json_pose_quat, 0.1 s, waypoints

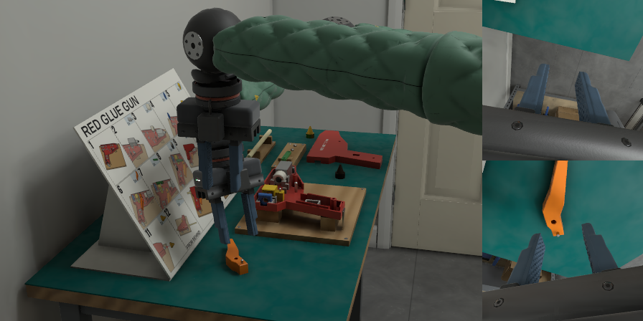R 757 304 64, -18 19 -97, -76 -64 1, 45. L 757 430 212, 0 0 -100, -99 13 0, 32. Base. Camera 573 1326 594, 16 -92 -36, -99 -16 -3
{"right": {"position": [0.757, 0.304, 0.064], "rotation": [0.051, -0.898, 0.419, 0.122], "gripper": 0.045}, "left": {"position": [0.757, 0.430, 0.212], "rotation": [0.000, -0.659, 0.752, 0.001], "gripper": 0.032}, "base": [0.000, 0.000, 0.000]}

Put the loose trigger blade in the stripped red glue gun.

{"right": {"position": [0.759, 0.316, 0.052], "rotation": [0.061, -0.888, 0.437, 0.126]}, "left": {"position": [0.757, 0.429, 0.213], "rotation": [-0.002, -0.654, 0.756, 0.000]}}
